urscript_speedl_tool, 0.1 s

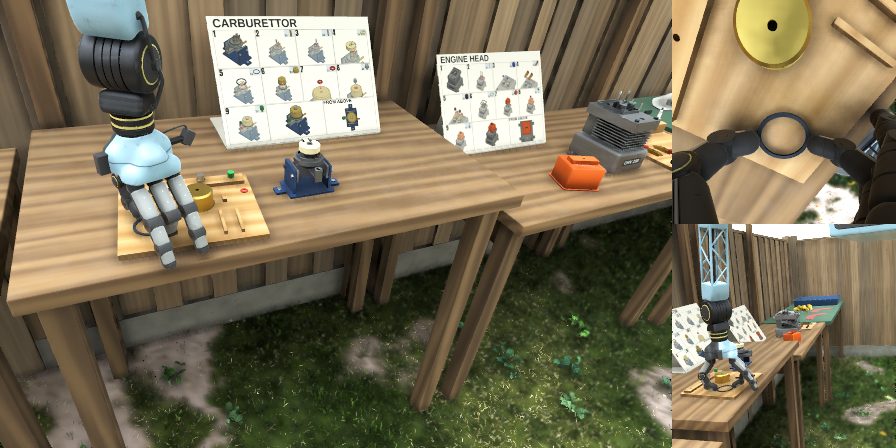R -278 481 641, 0 100 0, 74 0 -67, 50, tips 0 -38 160, 30 104 171, 0 35 161, -30 105 171. Camera 503, 5 58 82, 100 -9 0

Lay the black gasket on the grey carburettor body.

speedl(in_tool([0.121, 0.024, -0.110, 0.01, -0.01, -0.41]), a=5)
rq_move(196)
set_thumb([0.000, 0.000, 0.000])
set_index([0.000, 0.000, 0.000])
set_middle([0.000, 0.000, 0.000])
set_ring([0.000, 0.000, 0.000])
